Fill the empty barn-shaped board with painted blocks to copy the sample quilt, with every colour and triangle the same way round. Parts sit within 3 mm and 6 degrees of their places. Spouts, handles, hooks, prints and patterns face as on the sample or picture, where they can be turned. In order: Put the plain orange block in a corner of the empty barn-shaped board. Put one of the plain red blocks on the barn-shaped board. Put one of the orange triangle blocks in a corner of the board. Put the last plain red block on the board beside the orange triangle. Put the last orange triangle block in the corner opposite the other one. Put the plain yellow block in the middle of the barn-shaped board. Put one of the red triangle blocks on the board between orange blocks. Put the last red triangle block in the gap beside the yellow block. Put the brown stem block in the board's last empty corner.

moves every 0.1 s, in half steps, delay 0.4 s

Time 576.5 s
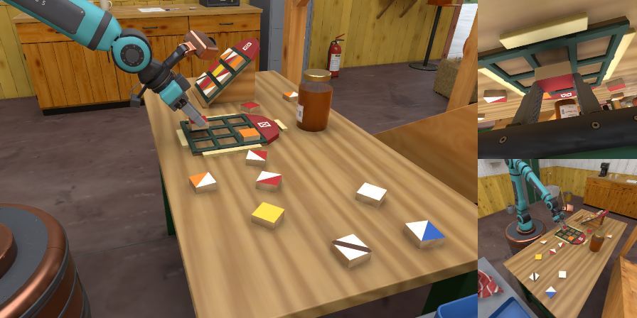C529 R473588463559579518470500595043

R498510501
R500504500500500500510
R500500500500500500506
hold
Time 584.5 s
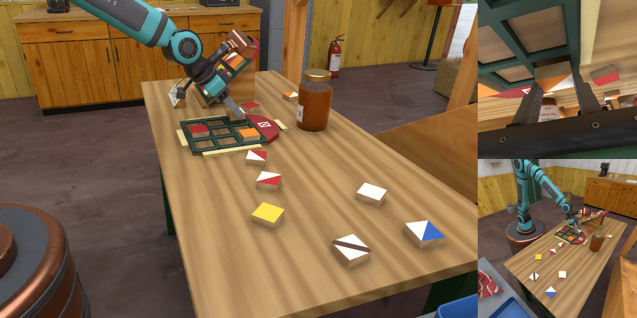C529 R496592486558579518470500595043

hold
hold
R497492499
R492474497
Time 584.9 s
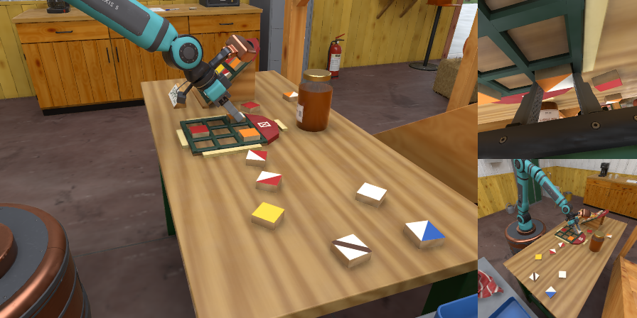C529 R496594486558580518470500595043

R488450497
R491436499502498499500
R502432510502494499540
R527440532501480497540
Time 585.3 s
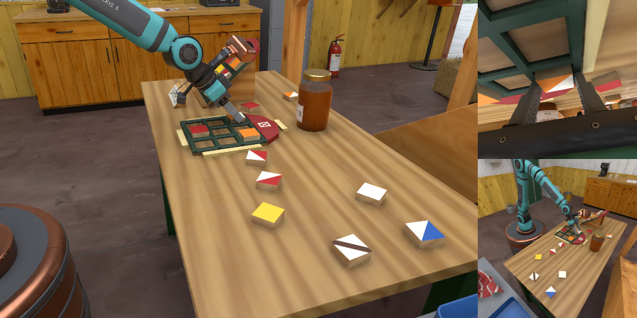C529 R496594486558580518469500595049

R550452555502468495540
R556466570504456494525
R548478571505452491500
R527496563506452493500
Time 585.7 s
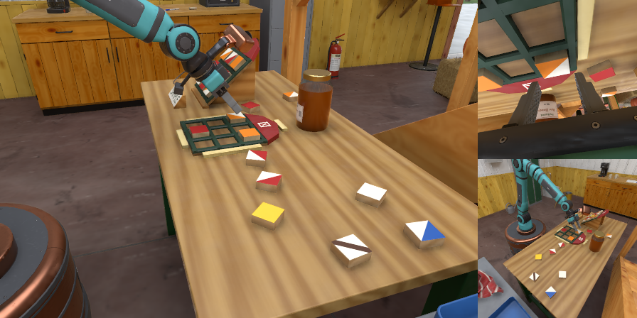C529 R495586486558579519469500595052

R509512553506458493500
R501524539504470494500
R499528524503482497500
R499520513
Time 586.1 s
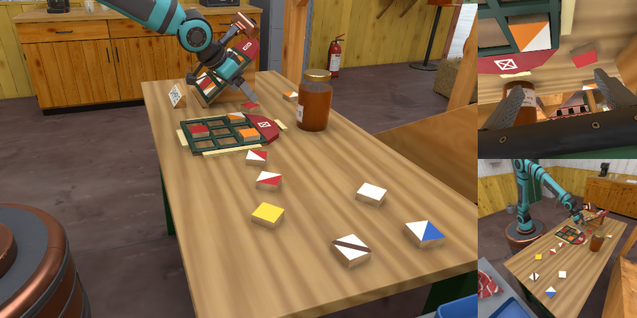C529 R503581495555578531451500587099

R500510504
hold
hold
hold
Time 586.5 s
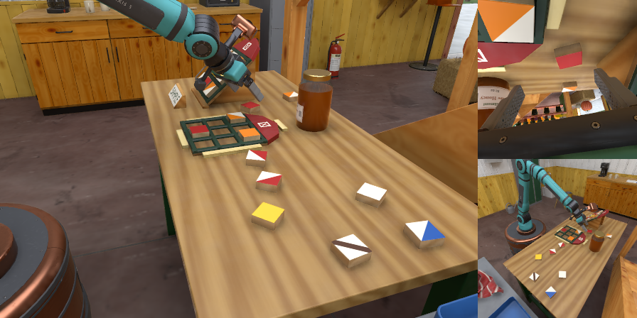C529 R504584502550576542435500576099

hold
R507512506
R514526513
R525542522
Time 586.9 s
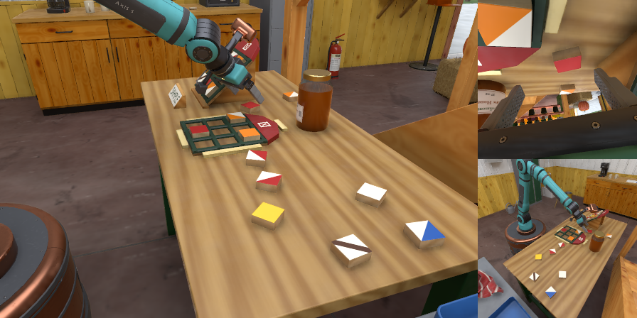C529 R504586503549575543434500575099

R528548525
R525542522
R519534518
R511518511
R505510507
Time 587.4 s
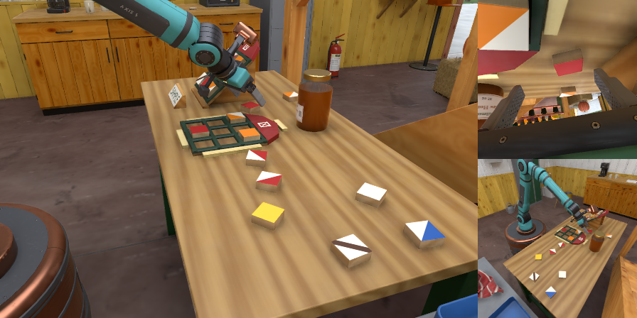C529 R506589505549575543434500575099

hold
R500498500
hold
R499496498500500500460
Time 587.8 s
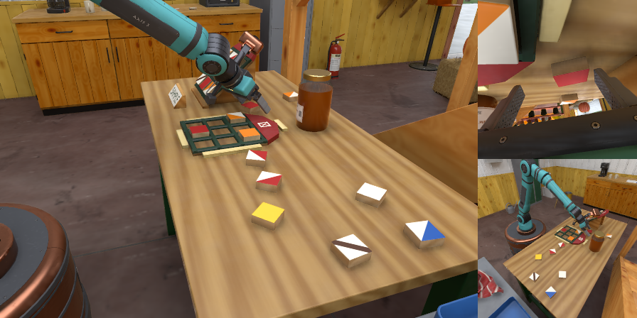C529 R510595508549575543434500575099

R499496498500500500460
R497496499500500500460
R497496499500500500460
R497496499500500500460
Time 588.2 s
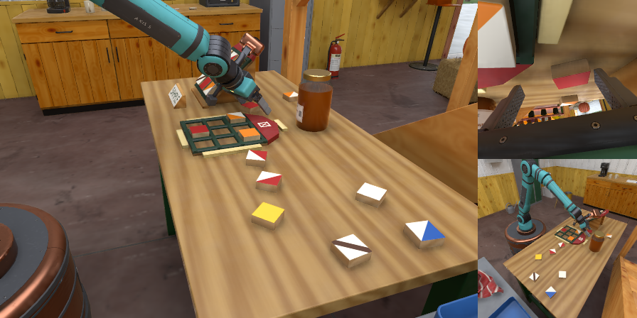C529 R510596508549575543434500575099

R499496498500500500490
R499496498500500500490
R499496498500500500490
hold
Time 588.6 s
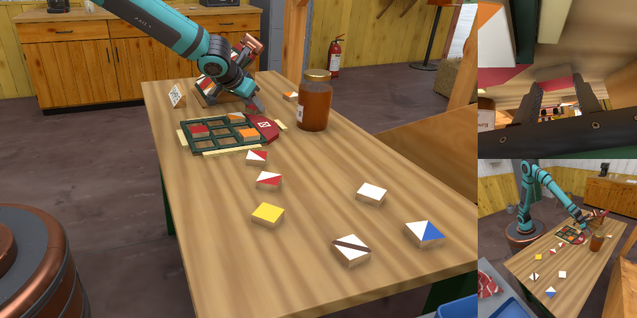C529 R510596508549576543434500575043

hold
R497494499
R497478499
R497458499
R496444495
R488438488500504500500
R466440467500514500500
R441444443500524500500
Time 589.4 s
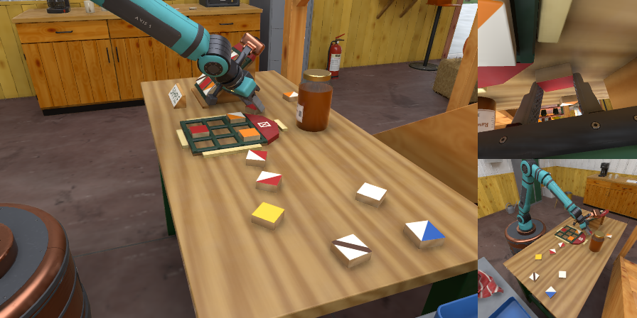C529 R510596508549576543434500575043

R417456422499534498500
R405472410499538498500
R402488407499540498500
R404500408500540500500
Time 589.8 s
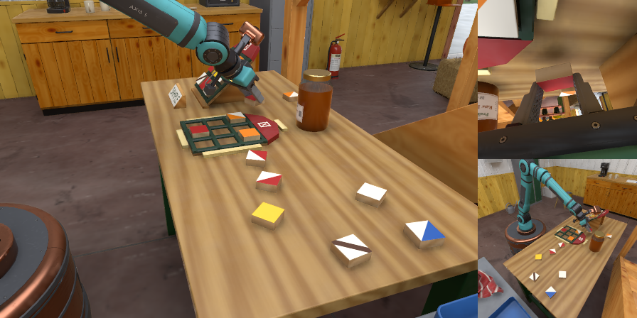C529 R509587507550576542436500577043

R413510418500536500500
R427520431500530500500
R449526452500522500500
R468528470
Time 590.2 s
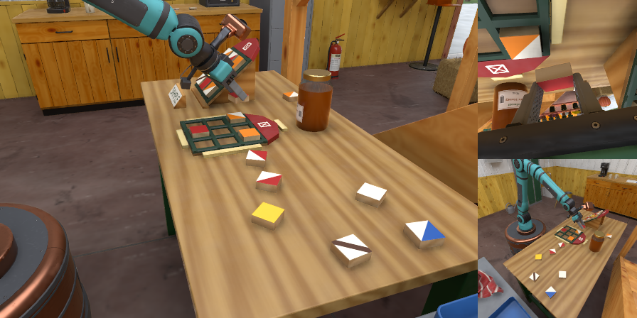C529 R496582494557575532451500587043

R483520486
hold
R497504497
hold
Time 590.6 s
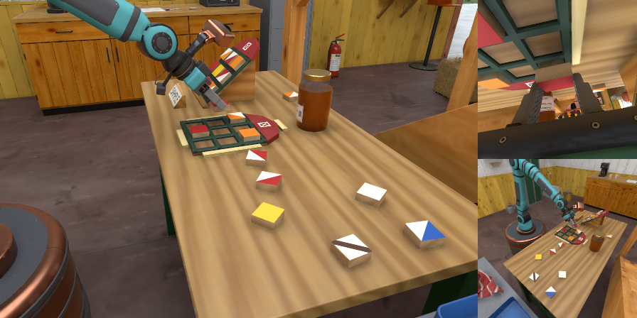C529 R484585483562575522467500594043

hold
hold
R497508497
R497518497
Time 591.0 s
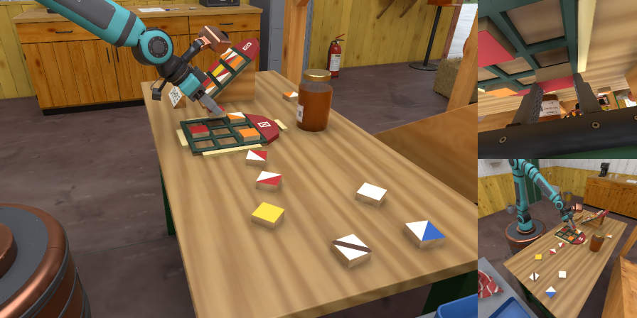C529 R482588481562575520470500595043

R497528497
R497530497
R497524497500502500500
R497516499
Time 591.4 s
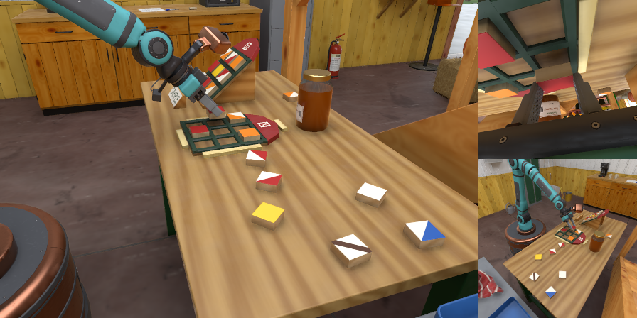C529 R482589481562575520470500595043

R497510499
R499504498500500500510
R499500498500500500506
hold
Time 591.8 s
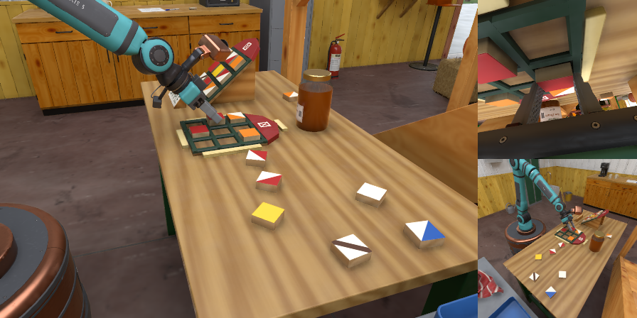C529 R482593481563575520470500595043

hold
hold
hold
R497494499
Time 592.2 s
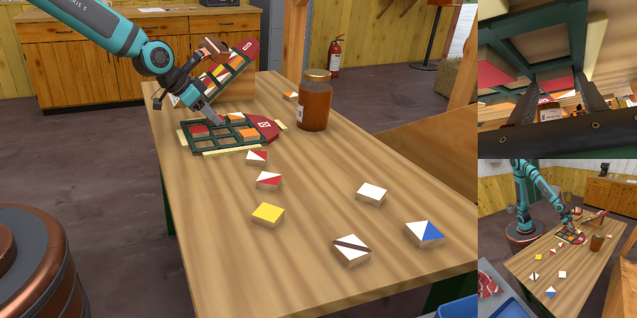C529 R482594481563575520470500595053

R490474498
R485452496
R485436500500498500500
R492434508500494500518
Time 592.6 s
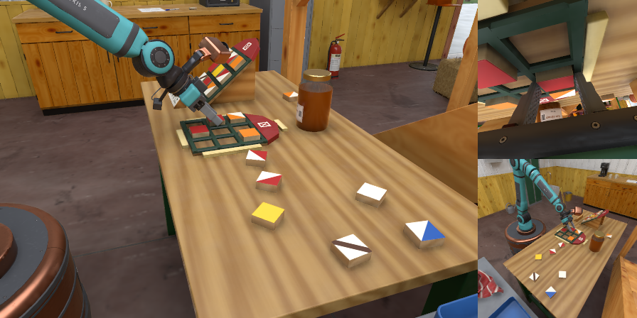C529 R482594481563576520470500595049

R515440530498482505500
R539444555496470506500
R560452574497458508500
R575460583497448508500
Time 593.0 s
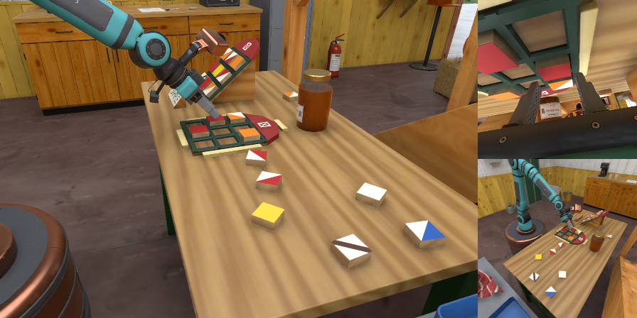C529 R480588481562576520470500595053

R588470584499440507500
R598478582498432505500
R605484577497426503500
R609490571497422503500
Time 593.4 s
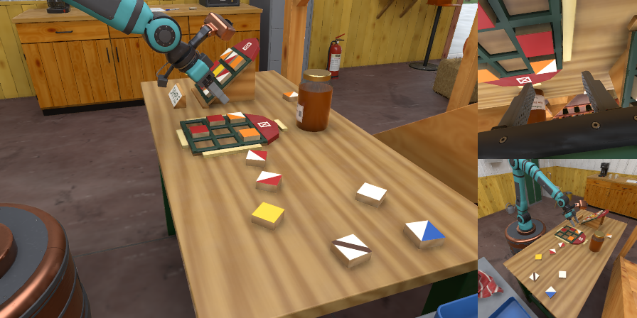C529 R486580489556578527456501590067

R606492570499420503500
R602492572499420503500
R598492576498422501500
R592490583496422502500
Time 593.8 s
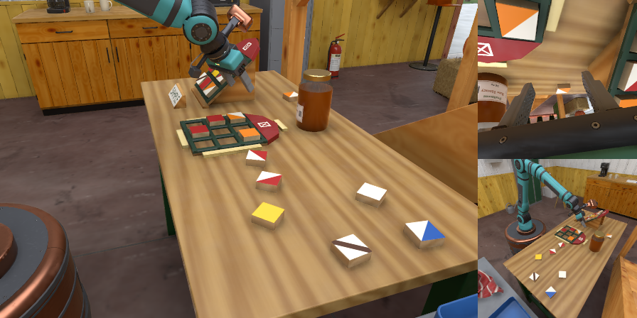C529 R501577501540581542427500569067

R587490591496422500500
R583490597496422500500
R578494601496424500500
R574498601494426501500
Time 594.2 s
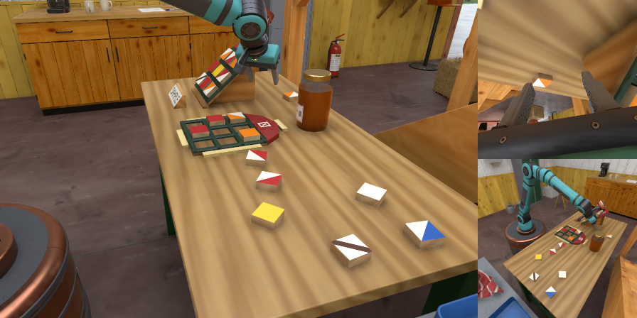C529 R518576513518582554405500532067

R565516581494434501500
R556538554496444500500
R540548522497462499500
R526544500
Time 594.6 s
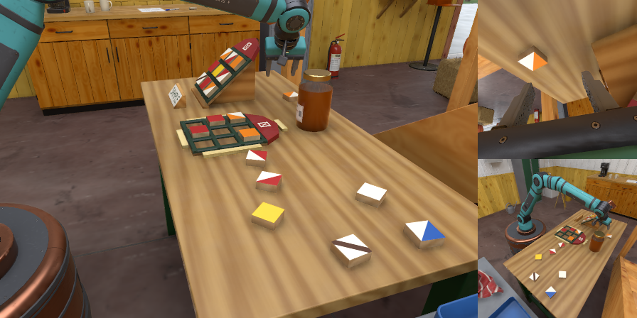C529 R531575528495584554400500491067

R512528493500490500500
hold
hold
hold
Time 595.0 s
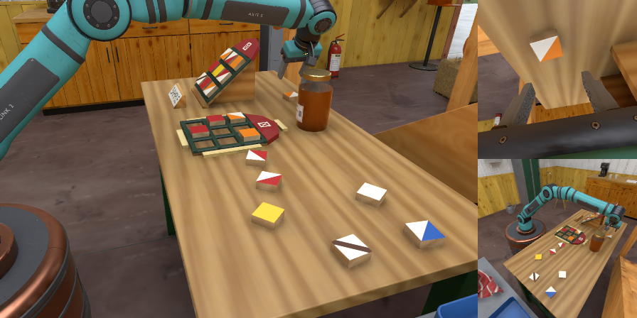C529 R540581537481585548407500463067

R499498498
hold
hold
R499508498
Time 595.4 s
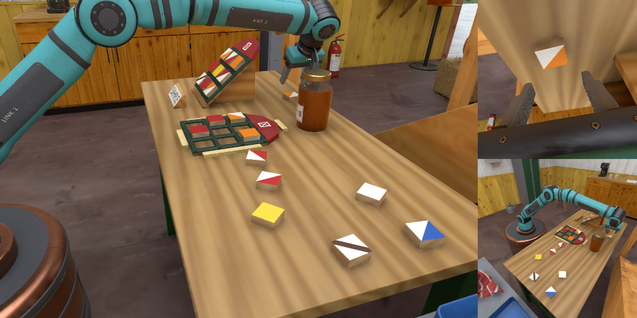C529 R541584536479585548408500460067

R498524501
R496544502
R497558503
R495556504
R497546503
R496528502
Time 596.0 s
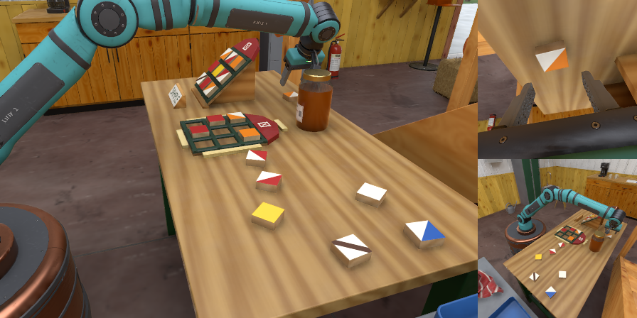C529 R541586536479585548408500460067

R497514499
hold
R499500498
R499498498499500498460
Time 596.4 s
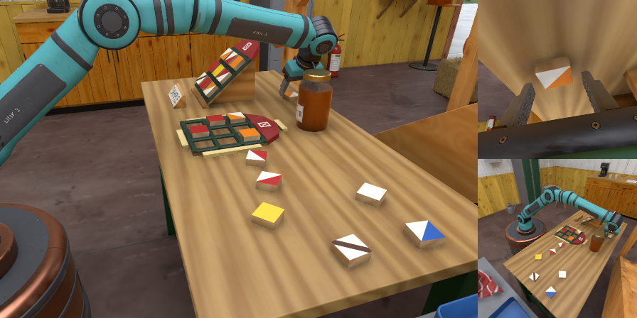C529 R541595537479585548408500460067

R497498499499500498460
R497496499499500498460
R497496499500500500490
R499490498500500500490
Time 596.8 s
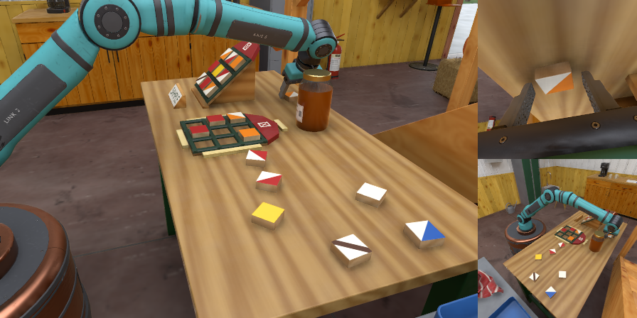C529 R541596537479585548408500460067

R499470498500500500490
R497450499
R493434503502502499500
R486426504502506499500
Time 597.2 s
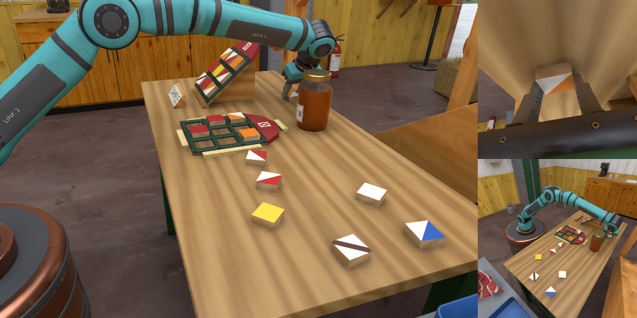C529 R541596537480586547408500460043

R471412493500516500500
R457404475500528500500
R442416451500540500500
R435442430500546500500
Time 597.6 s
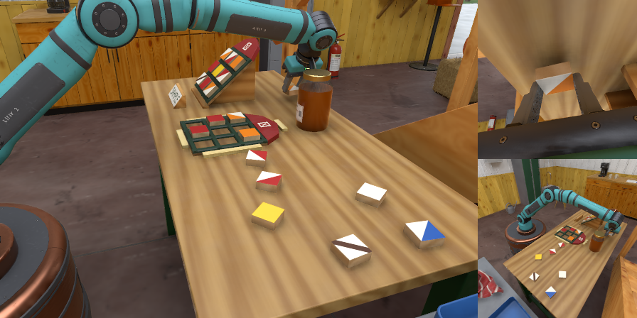C529 R540590537480586548408500461043

R433470413500550500500
R431486404500552500500
R429496400499554498500
R427500396499554498500
